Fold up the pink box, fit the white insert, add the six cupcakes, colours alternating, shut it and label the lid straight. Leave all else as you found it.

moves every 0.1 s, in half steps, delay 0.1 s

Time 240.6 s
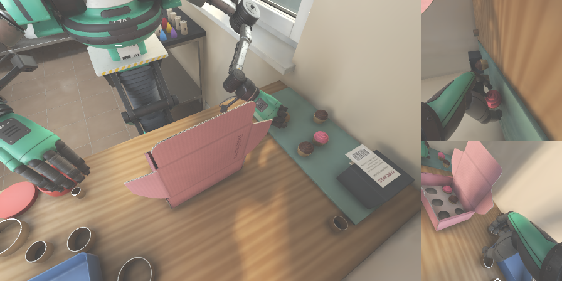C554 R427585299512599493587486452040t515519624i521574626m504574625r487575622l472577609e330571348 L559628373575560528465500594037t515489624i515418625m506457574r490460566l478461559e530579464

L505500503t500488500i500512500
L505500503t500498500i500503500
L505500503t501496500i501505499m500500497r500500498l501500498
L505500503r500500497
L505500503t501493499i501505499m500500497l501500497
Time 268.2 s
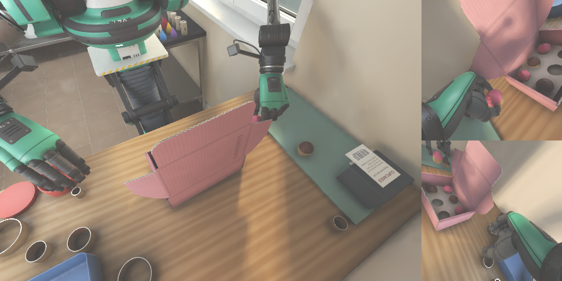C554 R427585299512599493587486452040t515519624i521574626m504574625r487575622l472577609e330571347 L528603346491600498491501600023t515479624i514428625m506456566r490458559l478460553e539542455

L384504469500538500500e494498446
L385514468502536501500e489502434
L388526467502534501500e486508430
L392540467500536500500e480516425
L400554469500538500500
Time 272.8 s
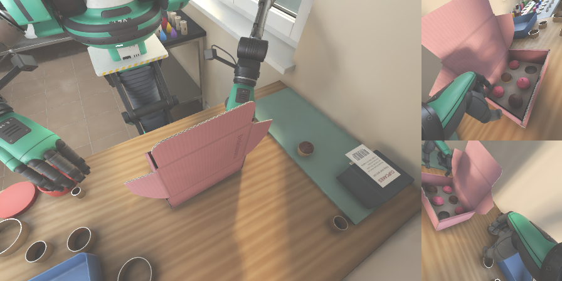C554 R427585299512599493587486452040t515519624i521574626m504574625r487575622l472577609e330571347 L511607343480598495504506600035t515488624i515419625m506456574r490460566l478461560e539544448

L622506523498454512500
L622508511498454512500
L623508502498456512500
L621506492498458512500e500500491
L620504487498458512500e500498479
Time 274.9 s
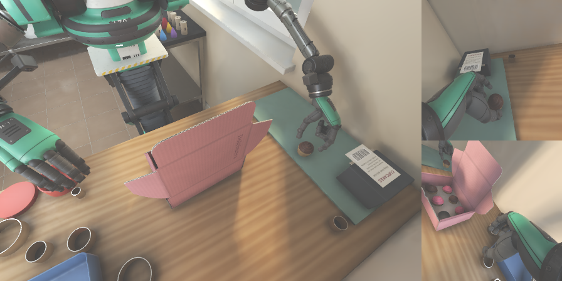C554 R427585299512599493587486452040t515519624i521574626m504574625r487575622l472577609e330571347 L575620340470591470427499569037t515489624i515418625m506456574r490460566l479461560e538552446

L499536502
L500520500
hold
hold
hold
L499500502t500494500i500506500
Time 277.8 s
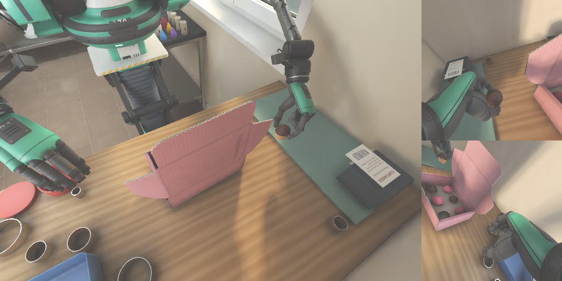C554 R427585299512599493587486452040t515519624i521574626m504574625r487575622l472577609e330571347 L549609345466591476446502584023t515480624i515426625m506456566r490458559l479459554e539547459

L384474495500530500500
L384476486500532500500
L382484477502532501500
L384490469502532501500
L387496460502532501500e496496434
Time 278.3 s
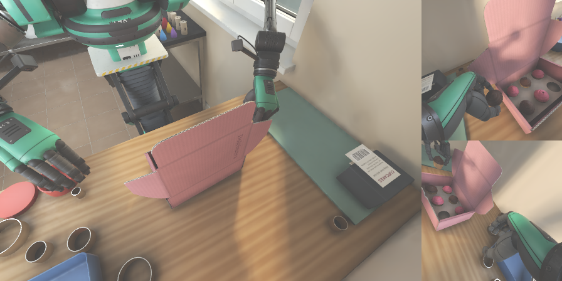C554 R427585299512599493587486452040t515519624i521574626m504574625r487575622l472577609e330571347 L518603344461591486470502595023t515480624i515427626m506456566r490458559l479459554e539545457

L389504456502530501500e491498422
L391512453500530500500e486502419
L391522453500530500500e480510413
L393528454499528502500e472516411
L395538457502528501500
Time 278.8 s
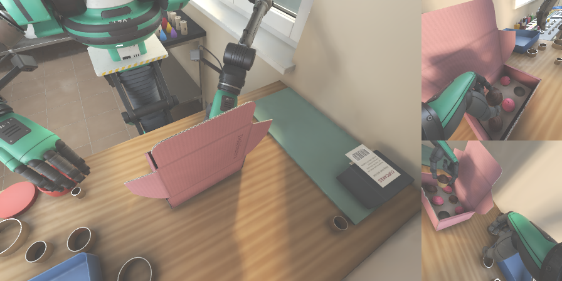C554 R427585299512599493587486452040t515519624i521574626m504574625r487575622l472577609e330571347 L489605333458591498498501600023t515480624i515427626m506456566r490458559l479459554e536545437

L400544458502530501500
L410552464502532501500
L445534479499520502500t502494499
L481510494
hold
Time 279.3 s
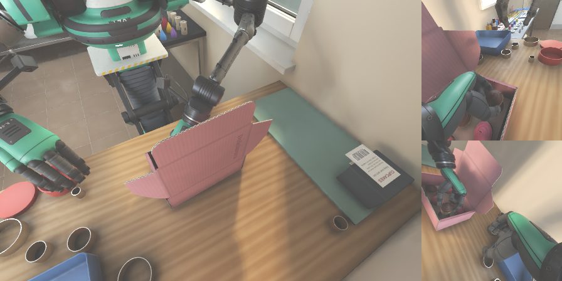C554 R427585298512599493587486452040t515519624i521574626m504574625r487575622l472577609e330571348 L466616324459590511523499597023t515480624i515427626m506456566r490458559l479459554e527554417

hold
L502500501
Lt499495499i500505499
hold
hold
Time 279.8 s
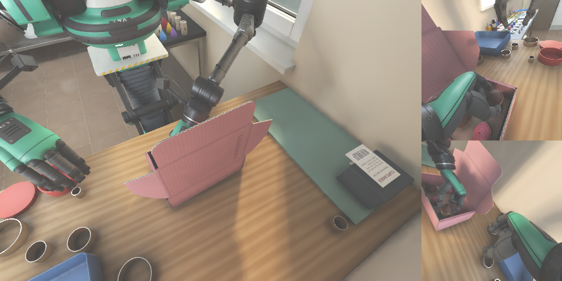C554 R427585299512599493587486452040t515519624i521574626m504574625r487575622l472577609e330571348 L466616324458590510523500597022t516479624i515427626m506456566r490458559l479459554e527554418

L504514500
L509530500
L506540501
L504538500e496512495
L500530500
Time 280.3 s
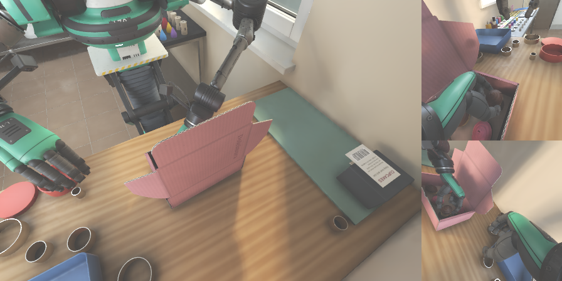C554 R427585299512599493587486452040t515519624i521574626m504574625r487575622l472577609e330571348 L467621324458590510523500597022t515479624i515428625m506456566r490458559l479459554e526557418

L500522500
L500512500
hold
hold
hold
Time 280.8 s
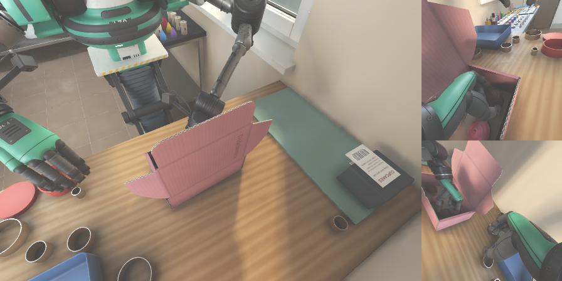C554 R427585299512599493587486452040t515519624i521574626m504574625r487575622l472577609e330571347 L467627324458590510523500597022t515479624i515428625m506456566r490458559l479459554e525559417

Lt500498500i500502500
Lt500501500i500500501
Li500499500
Lt500502500i500499500
Lt500502500i500498499
Lt500503500i500497500
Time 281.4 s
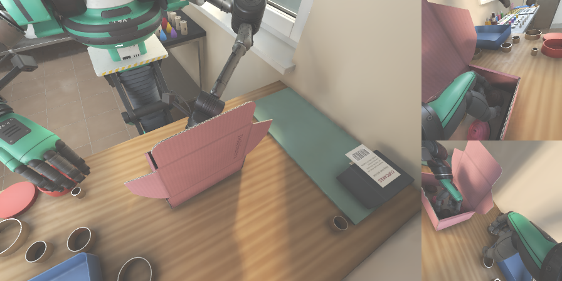C554 R427585299512599493587486452040t515519624i521574626m504574625r487575622l472577609e330571347 L467626324458590510523500597026t515481624i515426626m506456566r490458559l479459554e525559417

Lt500506500i500493500m500500503r500500502l500500502
Lm500500505r500500503
Lm500500506r499500503
Ll500500502
L500484500m500500503r500500502
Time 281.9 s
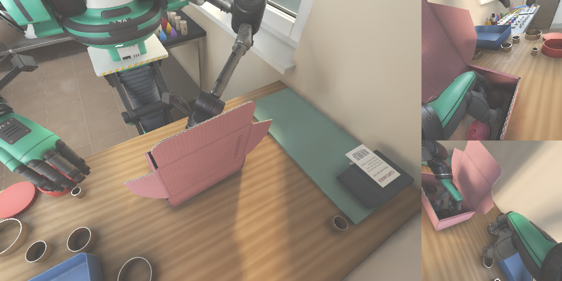C554 R427585299512599493587486452040t515519624i521574626m504574625r487575622l472577609e330571347 L467626324458590510523500597035t515487624i515419626m506456572r490459562l479459556e525559417

L500454500r500500502l500500502
L502438501r500500502
L506444506500498496500l500501501
L522450517499492490500r500501501
L550446533497482485500e533438548
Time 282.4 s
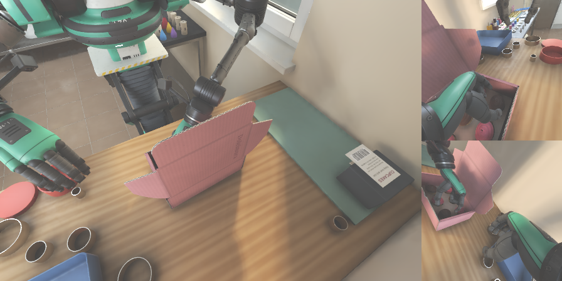C554 R427585299512599493587486452040t515519624i521574626m504574625r487575622l472577609e330571347 L468615324460591509522500598035t515488624i515419626m506456574r490459565l478460558e527554418

L574442548497474480500r500501501l501501501e539432570
L589446559497472477500e534440579
L592448561498472476500
L593446559498472476500
L591448558498472476500
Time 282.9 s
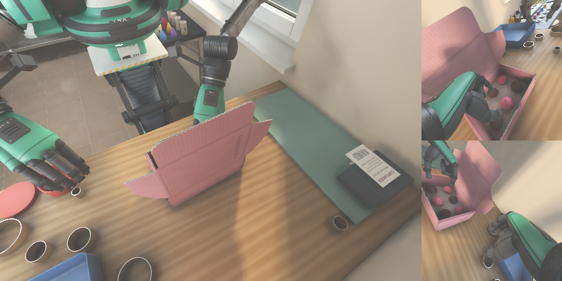C554 R427585299512599493587486452040t515519624i521574626m504574625r487575622l472577609e330571348 L489601337477597498498502600035t515488624i515419626m506456574r490460566l479461560e536539436

L593446559498472476500
L593446559498472476500
L593448559498472476500
Re498500499 L572462547499478481500e499492555
L537482523501488489500
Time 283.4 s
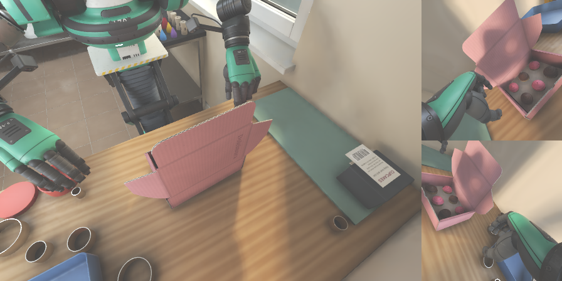C554 R427585299512599493587486452040t515519624i521574626m504574625r487575622l472577609e330571348 L514588352499600491474509596035t515488624i515419626m506456574r490460566l479461560e539536458

L510496506
hold
hold
hold
hold
